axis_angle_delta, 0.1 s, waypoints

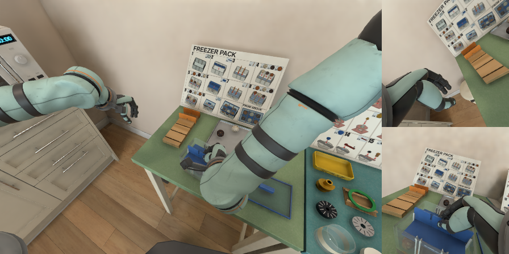R 414 30 87, 33 44 -84, 89 -43 12, 0, tips 13 34 104, 20 43 106, 6 43 105. L 482 304 152, 0 0 -100, -100 0 0, 18, tips 12 -24 105, 20 -55 105, 5 -54 105. Base. Camera 148 18 500, 67 15 -72, 19 -98 -2

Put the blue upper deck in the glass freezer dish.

right position: 0.1 0.0 -1.2; rotation: -0.68 -0.73 -0.06 0.3; thumb: 0.5 3.5 -2.2; index: -0.6 -1.9 -1.0; middle: -0.2 -1.8 -1.1
left position: 0.0 -0.1 0.1; rotation: -0.59 -0.57 -0.57 0.3; gripper: 1.8; thumb: 0.0 0.0 0.0; index: 0.0 -0.1 0.1; middle: 0.0 0.0 0.0
base: 0.0 0.0 0.0
